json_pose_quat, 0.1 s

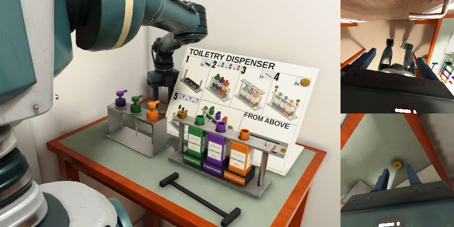R 423 -612 814, 2 1 -100, -20 -98 -1, 46. L 279 74 1136, 0 0 -100, 0 -100 0, 110. Base. Camera -427 11 1257, 72 -55 -42, -61 -79 1
{"right": {"position": [0.423, -0.612, 0.814], "rotation": [0.006, -0.995, 0.101, -0.007], "gripper": 0.046}, "left": {"position": [0.279, 0.074, 1.136], "rotation": [0.000, 1.000, 0.000, 0.000], "gripper": 0.110}, "base": [0.000, 0.000, 0.000]}

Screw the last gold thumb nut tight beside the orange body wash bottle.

{"right": {"position": [0.423, -0.612, 0.813], "rotation": [0.005, -0.995, 0.102, -0.009]}, "left": {"position": [0.279, 0.074, 1.137]}}
